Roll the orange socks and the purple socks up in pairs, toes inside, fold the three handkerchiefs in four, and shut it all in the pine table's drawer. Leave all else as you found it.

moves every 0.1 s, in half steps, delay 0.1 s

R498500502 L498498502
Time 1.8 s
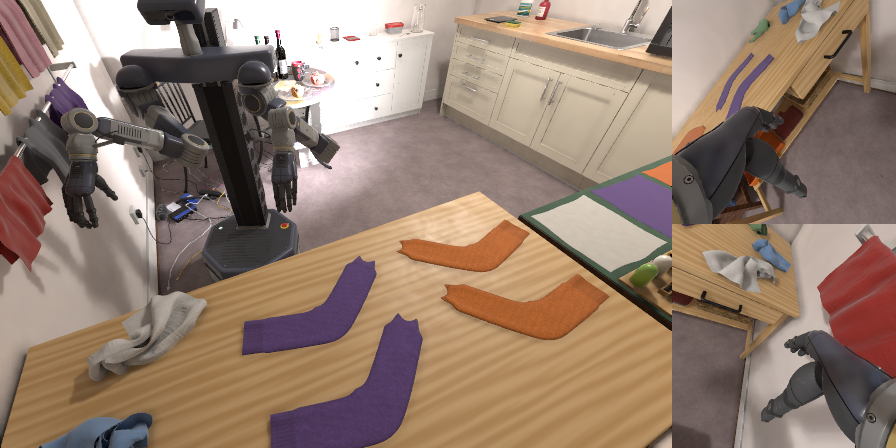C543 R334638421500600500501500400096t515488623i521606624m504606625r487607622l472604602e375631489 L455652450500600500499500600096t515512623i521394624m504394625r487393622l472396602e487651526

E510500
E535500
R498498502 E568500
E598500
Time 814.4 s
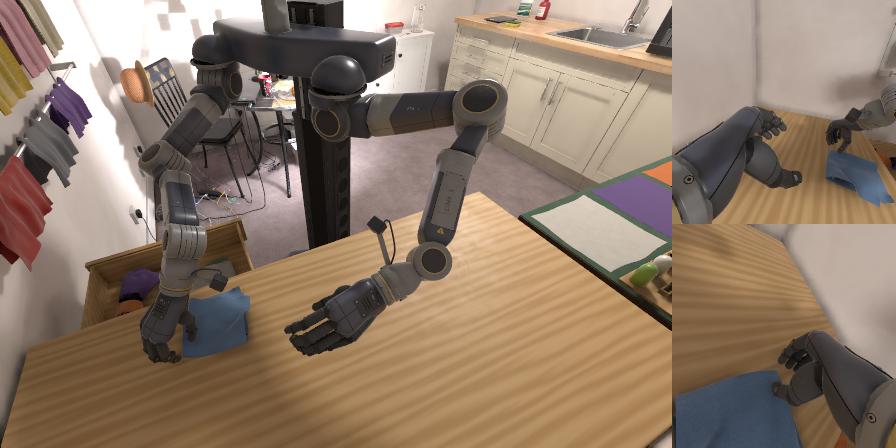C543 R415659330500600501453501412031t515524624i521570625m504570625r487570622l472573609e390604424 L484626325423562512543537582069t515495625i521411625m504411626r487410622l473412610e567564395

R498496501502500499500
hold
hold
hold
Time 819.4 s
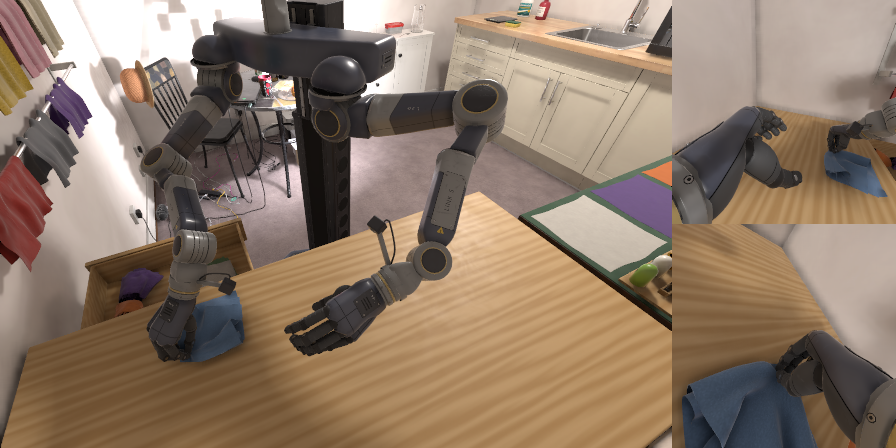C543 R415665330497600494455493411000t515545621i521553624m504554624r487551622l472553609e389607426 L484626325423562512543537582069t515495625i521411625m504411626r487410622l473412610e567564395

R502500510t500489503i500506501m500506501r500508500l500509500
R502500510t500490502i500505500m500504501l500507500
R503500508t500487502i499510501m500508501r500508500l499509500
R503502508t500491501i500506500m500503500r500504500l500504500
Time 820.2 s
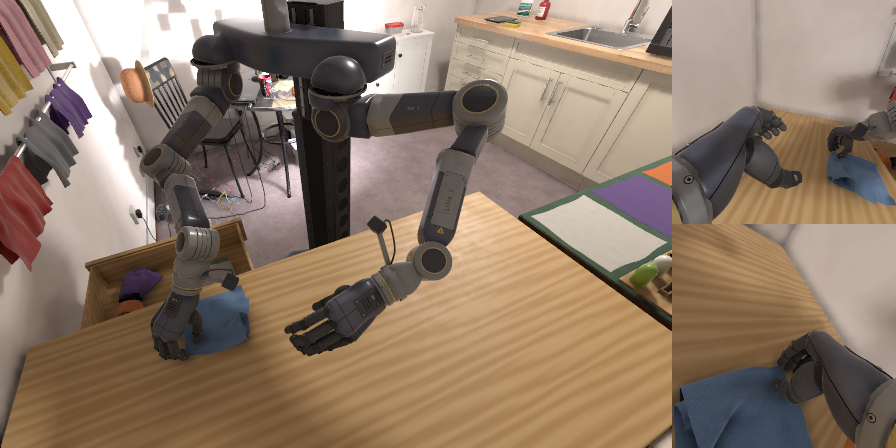C543 R416664333497600495455494411020t515529624i521565625m504564625r487565622l472567609e388608427 L484626325423562512543537582069t515495625i521411625m504411626r487410622l473412610e567564395

R504502509t500485500i500505500m500506500r500506500l500506500
Rt500490500i500502500m500502500r500502500l500502500
R501504509t500487500i500506500m500506500r500506500l500506500
R501502509502500499500
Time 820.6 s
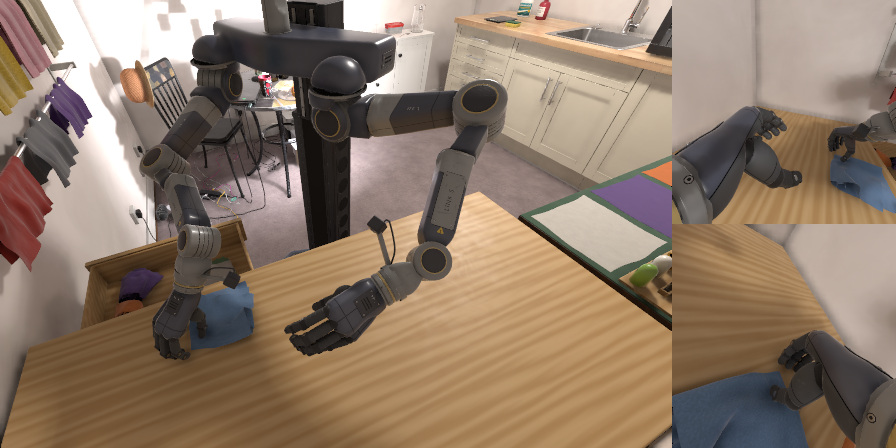C543 R417664334497600495455494411035t515519624i521569625m504569625r487570622l472572609e388608427 L484626325423562512543537582069t515495625i521411625m504411626r487410622l473412610e567564395

R503502508m500504500
Rt501496501
R501496504t501499501
R502486506t501500501
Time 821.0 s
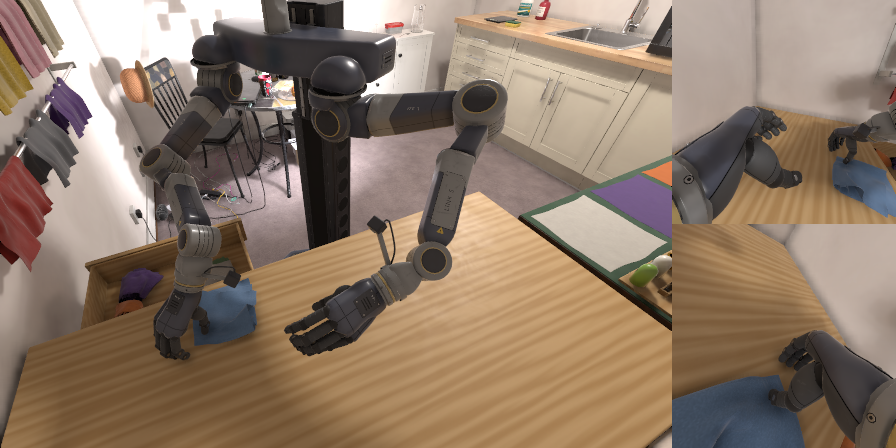C543 R417664334498600496455495411045t515513624i521573625m504573625r487574622l472575609e387608427 L484626325423562512543537582069t515495625i521411625m504411626r487410622l473412610e567564395

R502476506498500501500t500502501e493486497
R500472507t500502500i500499500m500499500r500499500
R501474512498494501500t500506500
R503476515497484500500t500504499r500496500l500496500
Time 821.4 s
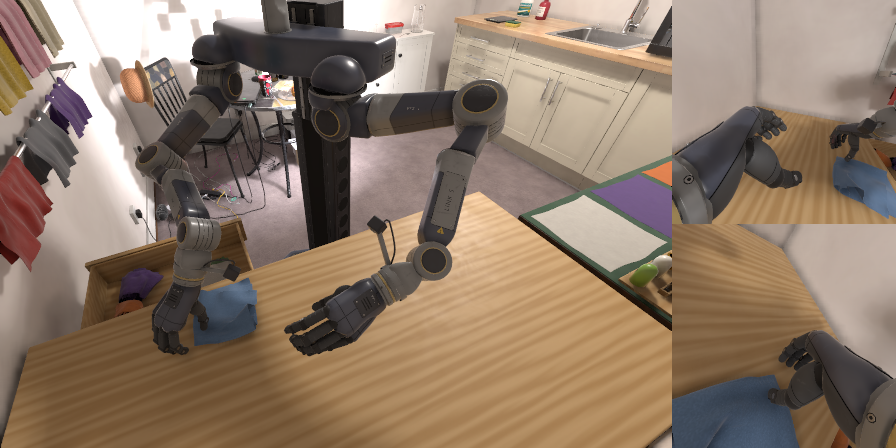C543 R417660336497600495455495411043t515514625i521573625m504573625r487573622l472575609e386606427 L484626325423562513543537582069t515495625i521411625m504411626r487410622l473412610e567564395

R505478521496478501500t500508499i500497500m500498500r500497500l500498500
R508482529496476501500t499505500i500498500r500499500
R509482533496476501500t500503500m500499500
R508482536496476501500t500507499i500496499m500498499
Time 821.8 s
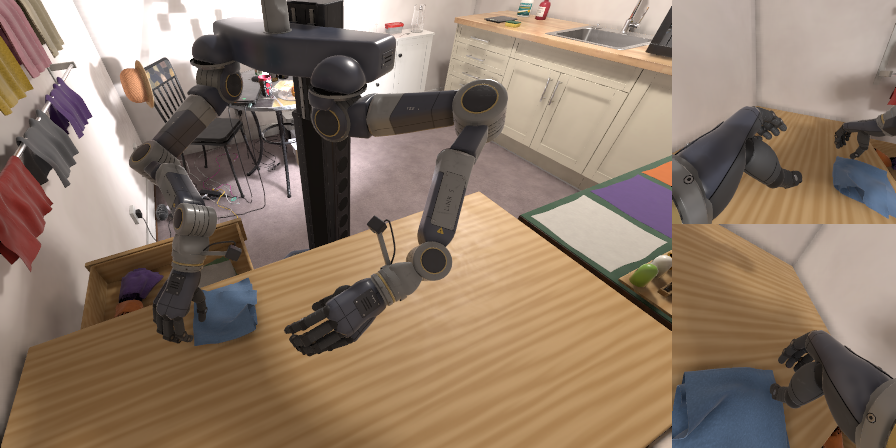C543 R419655340498600492471492405034t515522624i521570625m504571625r487571622l472573609e379607431 L484626325423562513543537582069t515495625i521411625m504411626r487410622l473412610e567564395

R508482536496476501500t500502500i500499500m500499500
R508484536496476501500t500505500i500497500m500498500r500499500l500499500e469498522
R509486533496476501500t500500501i500501500m500500501
R506486530496476501500t500499500i500501500m500499500
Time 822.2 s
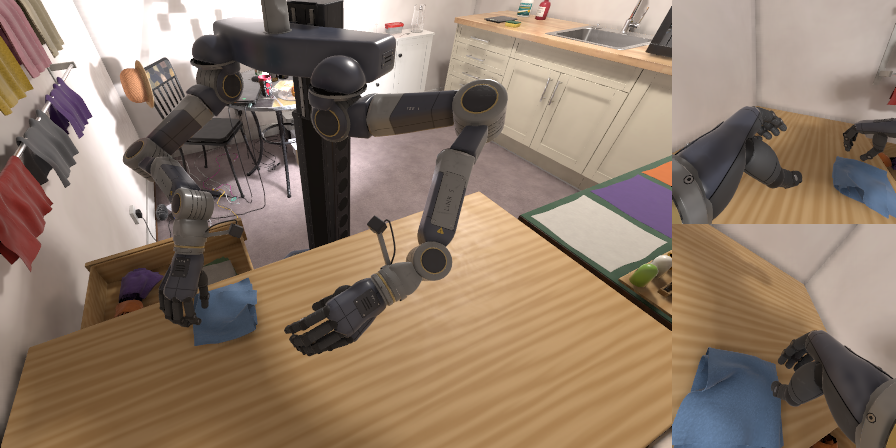C543 R421652347499599488489488401028t515526624i521568625m504570625r487571622l472573609e372608437 L484626325423562513543537582069t515495625i521411625m504411626r487410622l473412610e567564395

R505490521497482500500
R501496512
hold
hold
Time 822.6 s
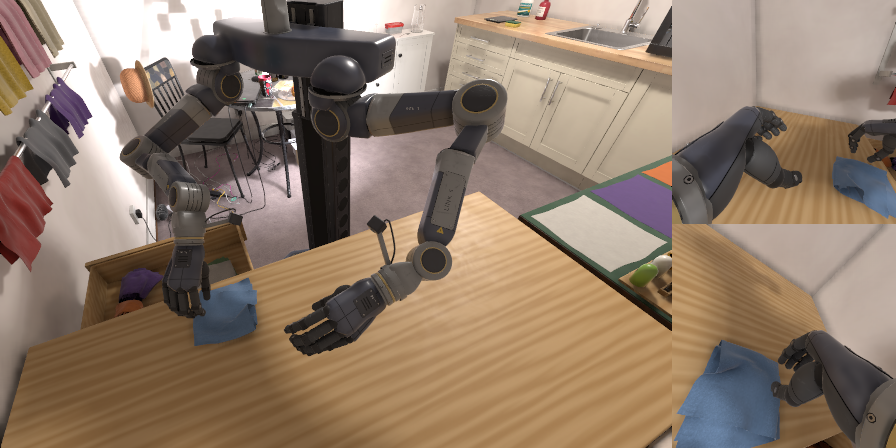C543 R422650351500599486499486401030t515524624i521569625m504569625r487570622l472572609e367609441 L484626325423562512543537582069t515495625i521411625m504411626r487410622l473412610e567564395

R503500500500498500500t500498500i500501500m500502500r500501500l500501500
R514500502501486502500i500502500m500503500r500502500l500502500
R524502503504474502500t500495500i500505500m500505500r500505500l500504500
R534502503507468503500
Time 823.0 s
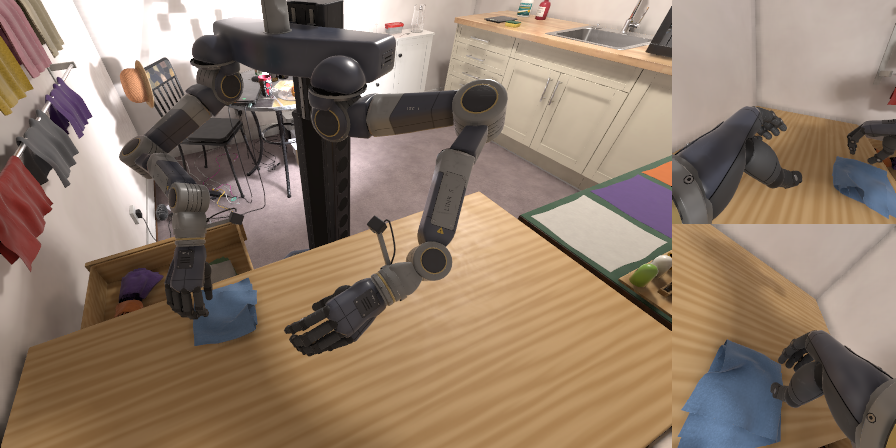C543 R424651351500599487506487401033t515523624i521571625m504571625r487572622l472574610e368608441 L484626325423562512543537582069t515495625i521411625m504411626r487410622l473412610e567564395

R539502504507466503500t500496500i500504500m500504500r500504500l500504500
R541504503506466501500t500497500i500503500m500503500r500503500l500504500e511482480
R541506503506466501500t500496500i500504500m500504500r500504500l500504500e514480478
R537506504507466503500t500496500i500504500m500504500r500504500l500504500
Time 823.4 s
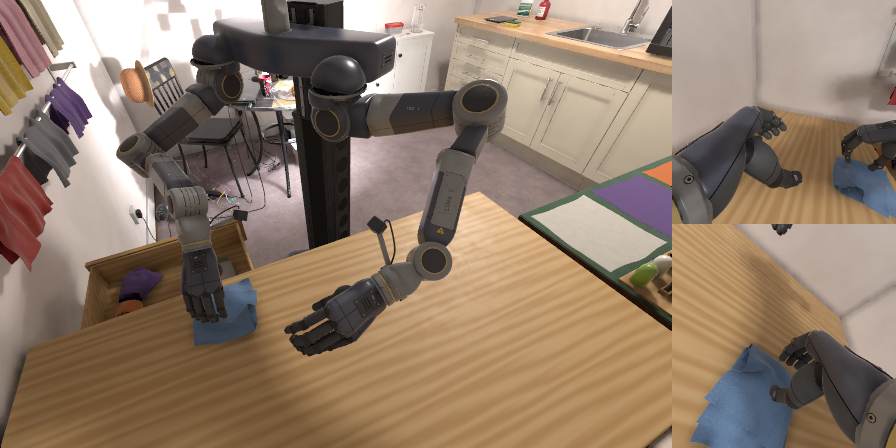C543 R433652351501600493531493405043t515518624i521576625m504576625r487577622l472579610e369605438 L484626325423562512543537582069t515495625i521411625m504411626r487410622l473412610e567564395

R532506504507466503500t500496500
R524506503506466501500t500496500i500504500m500504500r500504500l501504500
R516508501506470501500
R507512503503482500500
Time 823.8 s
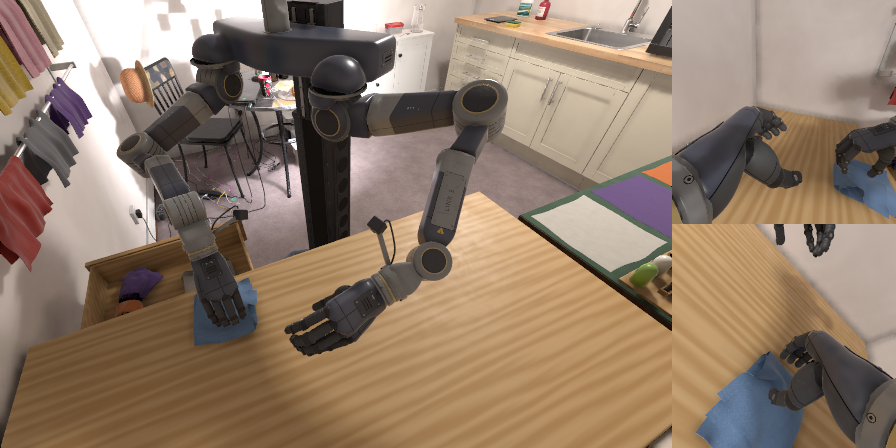C543 R439654351501600498555498416052t515513624i521580625m504581625r487581622l472583610e373602433 L484626325423562512543537582069t515495625i521411625m504411626r487410622l473412610e567564395

R501516502
R500520503500498500500
R501524504
R500526503
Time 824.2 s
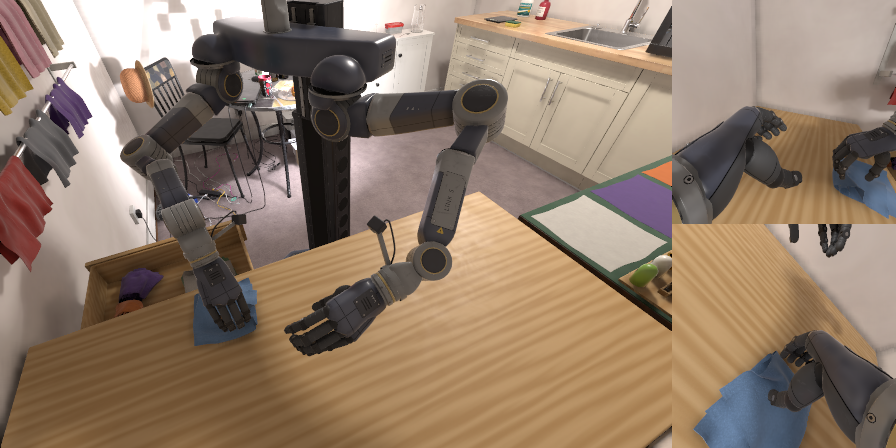C543 R440658351501600499559499420054t515512624i521582625m504582625r487582622l473584610e375604433 L484626325423562512543537582069t515495625i521411625m504411626r487410622l473412610e567564395

R500526503
R500524503e503506500
R498522504t500497500i500502500m500502500r500502500l500502500
R497510502
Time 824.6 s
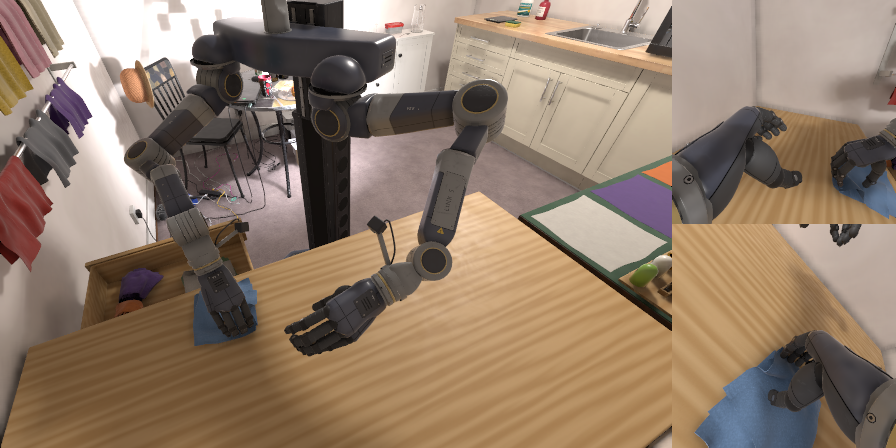C543 R440664351500600499559499420054t515512624i521582625m504582625r487582622l473585610e376606433 L484626325423562513543537582069t515495625i521411625m504411626r487410622l473412610e567564395

R496502505t500496500i500503500m500503500r500503500l500503500
R496502508t500495500i500503500m500503500r500503500l500502500
R496502508t500494500i500503500m500503500l500502500
R496502508t501493500i500503500m500503500r501503500l500502499
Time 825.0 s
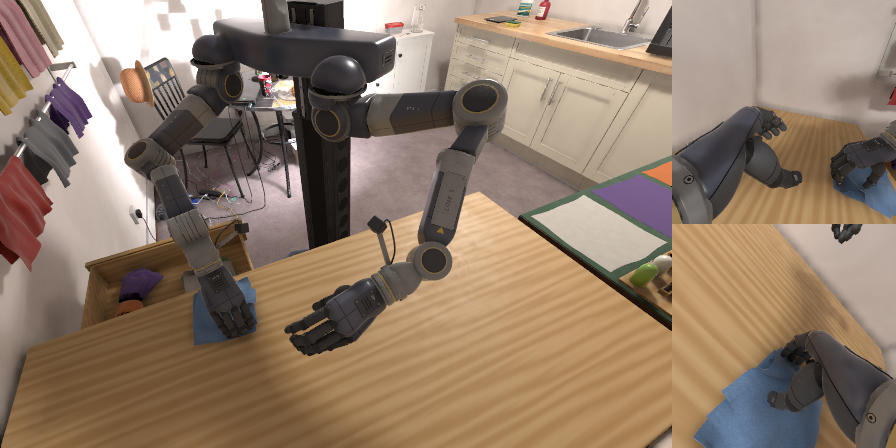C543 R439664352501600499559499419061t515509624i521585625m504585625r487586622l473588609e375607434 L484626325423562512543537582069t515495625i521411625m504411626r487410622l473412610e567564395

R496502508t501493500i500503500m500503500l500502499
R496502508t501492500i500504500m500504500r500504500l500504499
R496500508t500493500l499505498
Rt500493500i500504500m500504500r500504500l499507498
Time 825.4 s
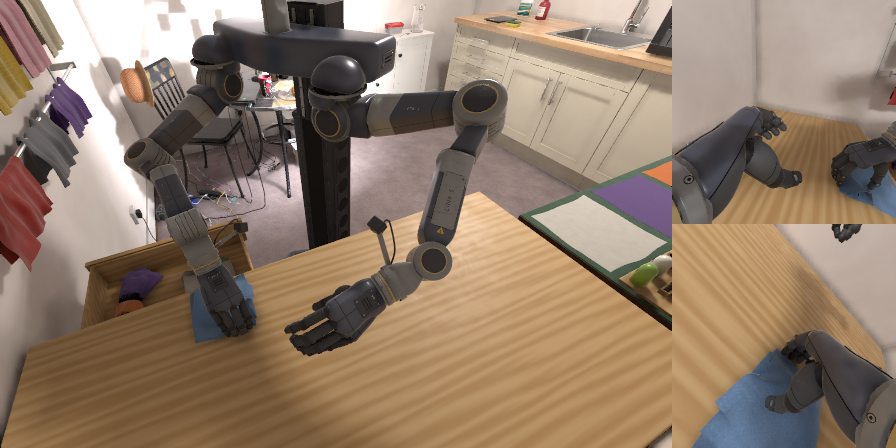C543 R439665352500600499559499419072t515502624i521589625m504589625r488590622l473589609e374607435 L484626325423562512543537582069t515495625i521411625m504411626r487410622l473412610e567564395

R497500507t500494500i500504500m500504500r500504500l499506498
R496500508t500495500i500504500m500504500r500504500l499506498
Rt500495499i500504500m500505500r500505500l500506498
R496500505i500503500
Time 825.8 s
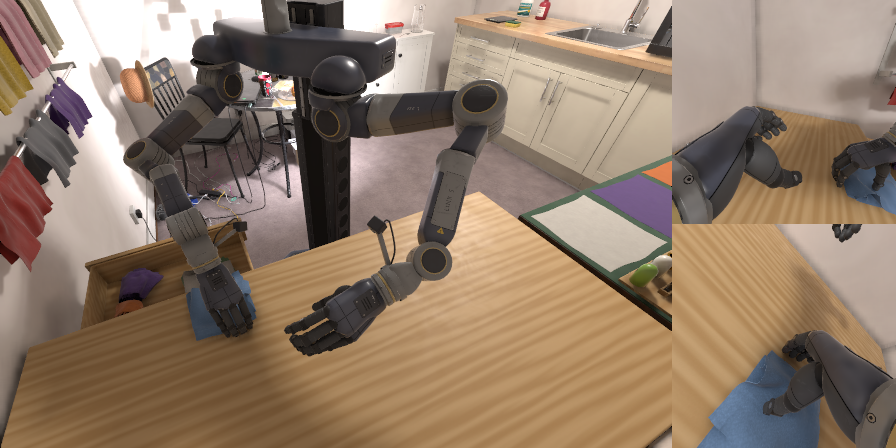C543 R438665353500600499559499419084t515495624i521594625m503594625r487594622l472595607e374607435 L484626325423562513543537582069t515495625i521411625m504411626r487410622l473412610e567564395

R497500507
Rt500499500
Rt500501501
hold
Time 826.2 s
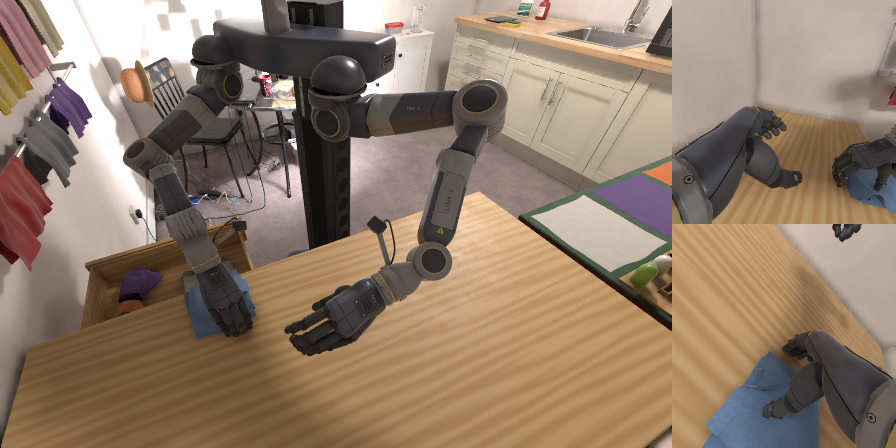C543 R437665354500600499559499419089t515493624i521596625m503597625r487597622l473596606e373608436 L484626325423562513543537582069t515495625i521411625m504411626r487410622l473412610e567564395

Rt501502501
R500498503t501504500i500499500m501499500r500499500l499501500
R500492503496502498500t501505501i500497500r500494500l500496502
R500484503494502495500t500503500i500498500m500497500r500498500l500499500
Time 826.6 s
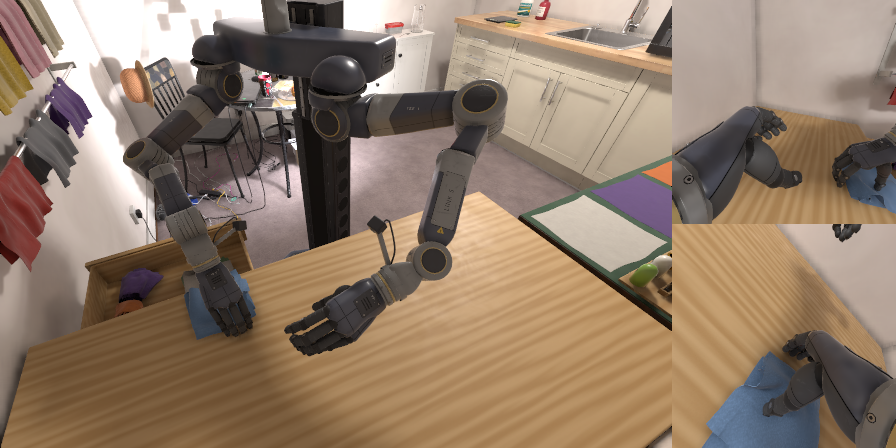C543 R437664354500600499559499419086t515495624i521596625m504597625r487597622l472597606e373608436 L484626325423562512543537582069t515495625i521411625m504411626r487410622l473412610e567564395

R498480504494502495500t500502500i500498500m500499500r500494500l500496502
R498480504492502496500t500506500i500497500m500498500
R499486508492504496500t500502500i500499500r500498500l500499501
R500490514491506494500t500504500i500497500m500497500r500499500l500499500
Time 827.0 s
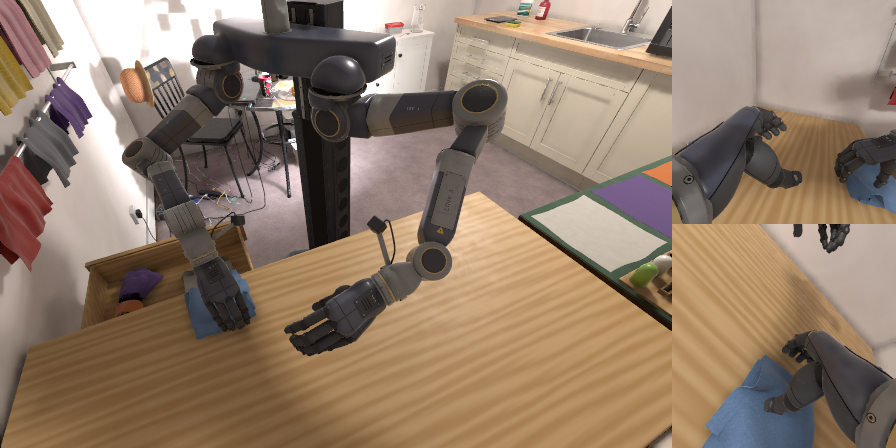C543 R437661354504600494557493419078t515500625i521592625m504595625r488590622l472592608e371608438 L484626325423562513543537582069t515495625i521411625m504411626r487410622l473412610e567564395

R502494523490506492500i500497500m500497500
R501494529490506492500i500498500m500499500r500497500l500498501e480514531
R501492533490504492500t500507500i500496500m500498500
R501494536491504494500t500504500i500495500m500495500r500496500l499499500
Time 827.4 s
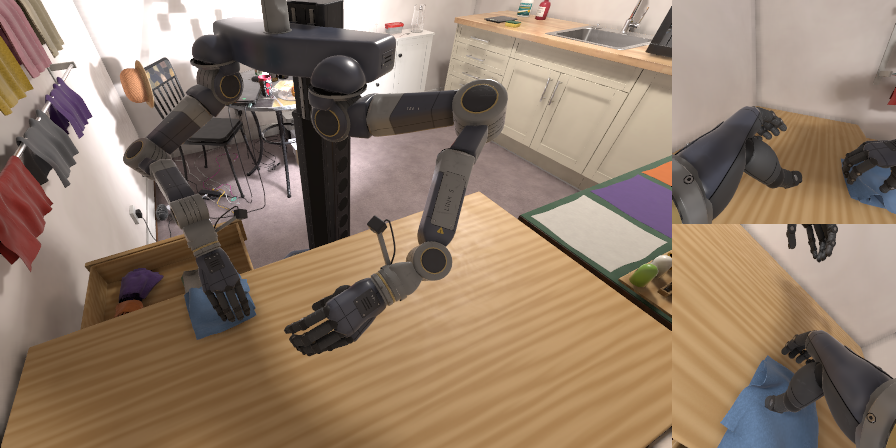C543 R438659359509599486553484417073t515503625i521590625m504592625r488589622l473589609e367612444 L484626325423562513543537582069t515495625i521411625m504411626r487410622l473412610e567564395

R503496535491506494500t500503500l500498500
R502496530489506495500t500503500i500495500m500495500r500495500l500496500
R500498524488506494500t500503500m500495500
R500498517491504494500t500503500m500495500r500498500
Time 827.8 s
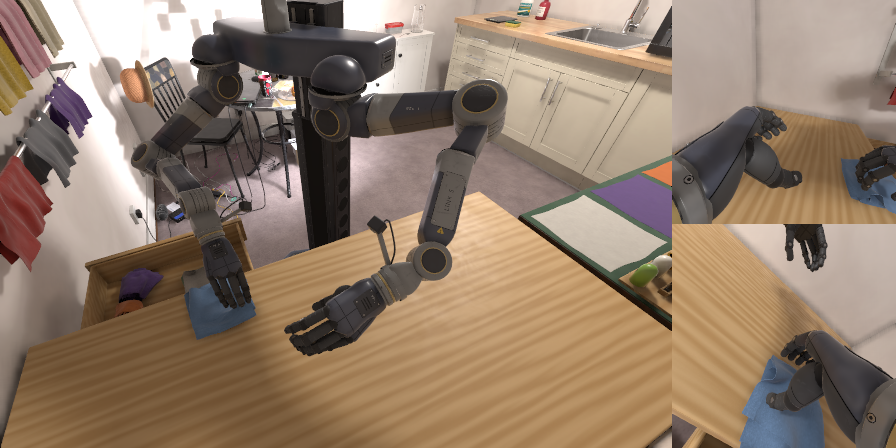C543 R439658365512597478549475416062t515508625i521584625m504586625r488584622l473585609e365618453 L484626325423562513543537582069t515495625i521411625m504411626r487410622l473412610e567564395

R500502510495502496500i500498500m500499500
R501506504t500507500i500496500m500499500
R501512502t500501500i500499500
R501514502t500505500i500498500m500497500
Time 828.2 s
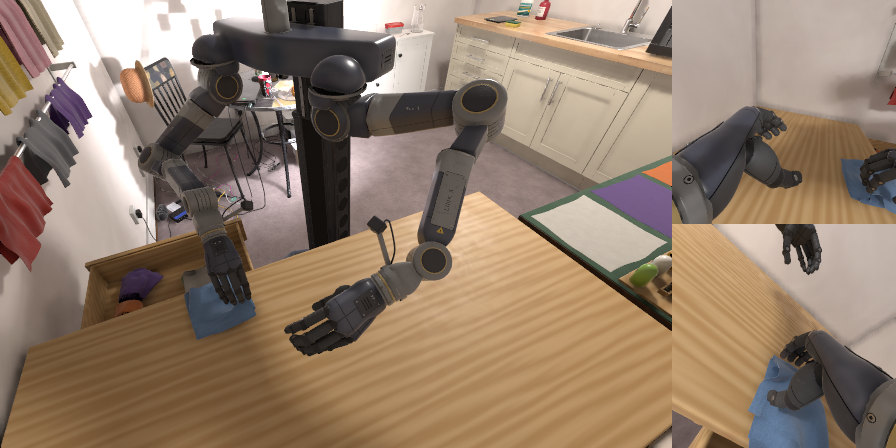C543 R439659366514596474547471417054t515513625i521580625m504583625r488583622l473585609e365622458 L484626325423562512543537582069t515495625i521411625m504411626r487410622l473412610e567564395

R500514503t500498500i500502500m500499500
R500514503501500502500
R500510500508500504500
R500510497516500508500t500497500
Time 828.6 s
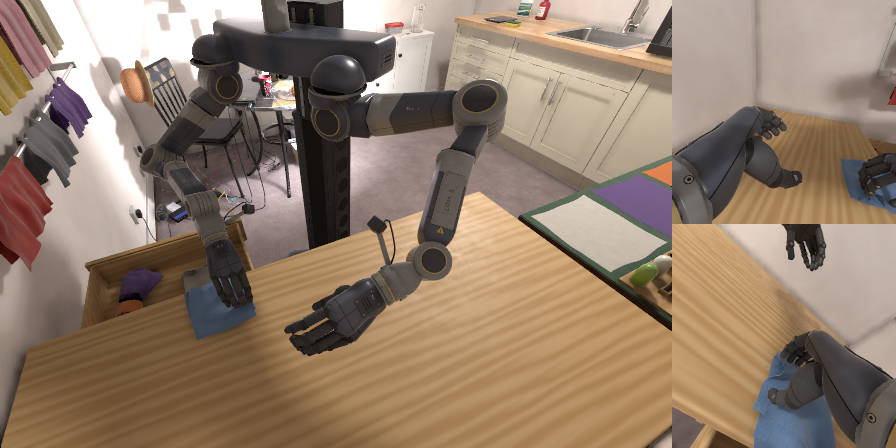C543 R439662366514596475547472416052t515514625i521581625m504582625r488583622l473585609e366623458 L484626325423562512543537582069t515495625i521411625m504411626r487410622l473412610e567564395

R502512496520500511500t500496500e504468453
R500512497521500512500t499495500e506466452
R502512499518500512500t499494500
R500510500517500510500
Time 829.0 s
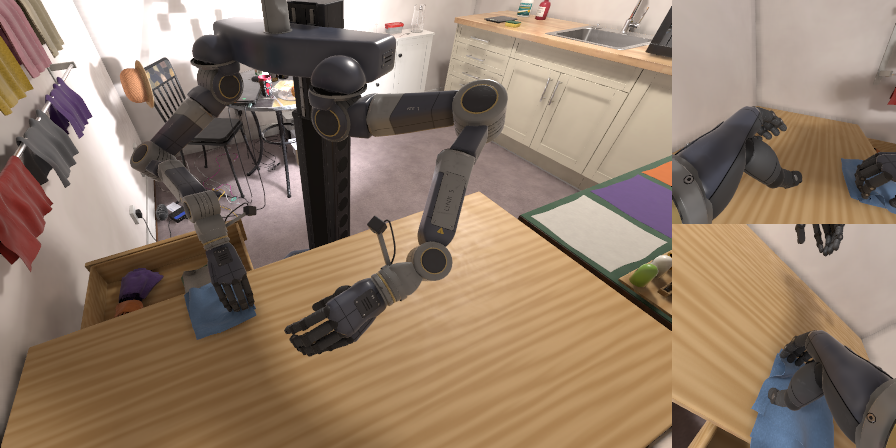C543 R439663366506599490549488413053t516514624i521582625m504582625r488583622l473585609e367617449 L484626325423562512543537582069t515495625i521411625m504411626r487410622l473412610e567564395

R498510501513500508500t499494500
R500510503510500508500t500494500
R500508503
Rt500495500
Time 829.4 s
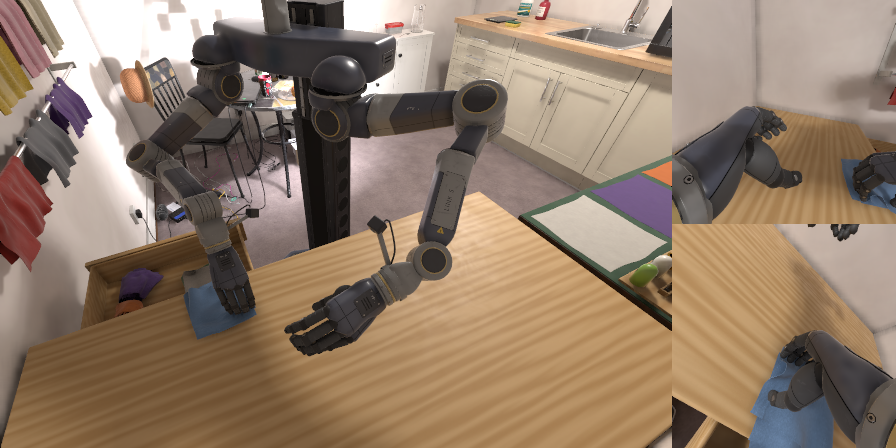C543 R439664365500600499549499413056t515511624i521582625m504582625r488583622l473585609e369613443 L484626325423562512543537582069t515495625i521411625m504411626r487410622l473412610e567564395

hold
Ri500501500
R498504504502500499500t500494500i500503500m500504500r500502500l500503500
R496504505503500500500i500504500
R496504508t500493500i500506500m499506501r500504500l500504500
R496502508t500495500i500506500m499506501
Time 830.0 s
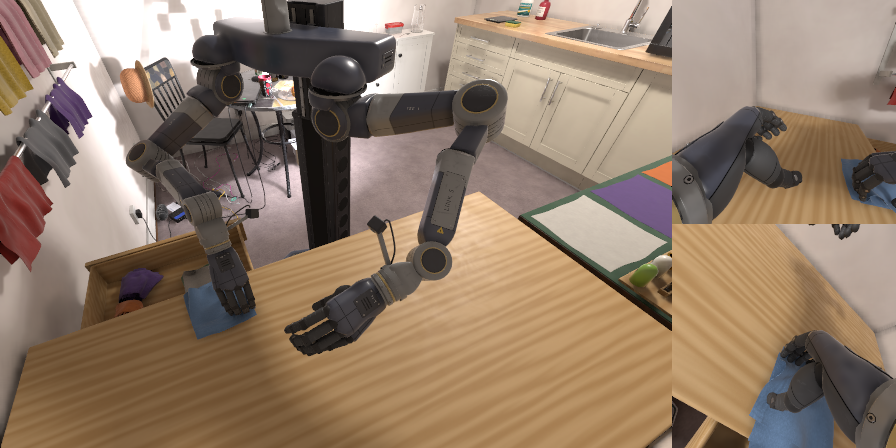C543 R439664365500600500549500413062t515507624i521583625m504583625r488584622l472587609e369612442 L484626325423562512543537582069t515495625i521411625m504411626r487410622l473412610e567564395

R496502508500498500500t500494500i500507500m499508501r500505500l500502499
R496504508t500499500i500506500m500508500l500502499
R496504508503498500500t500499500m500509500r500505500l500504499
R497502507t500501500i500501500m500508500r500503500l500502500
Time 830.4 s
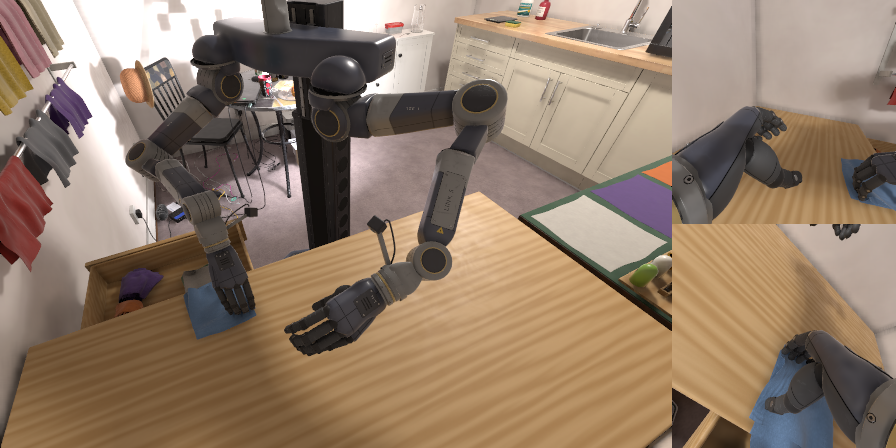C543 R438664367500600499550500413074t515501624i521591625m504589625r488589622l472590609e368613444 L484626325423562512543537582069t515495625i521411625m504411626r487410622l473412610e567564395

R497502507t500498500i500502500m500509500r500504500l500503499
R496502508500498500500l500503499
R496502508t500496500i500503500m500508500r500504500l500505498
R496502508
